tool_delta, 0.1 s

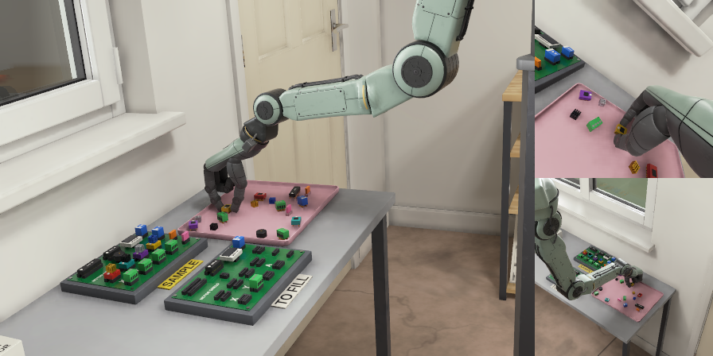R -138 552 1473, -3 100 1, -88 -3 47, 5, tips 20 39 149, 21 75 150, 7 52 89, -13 48 79. Camera 576, -3 32 95, 100 9 0

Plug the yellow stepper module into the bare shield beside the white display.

R500500500500500500495t500503500i500497499m500500500r500500501
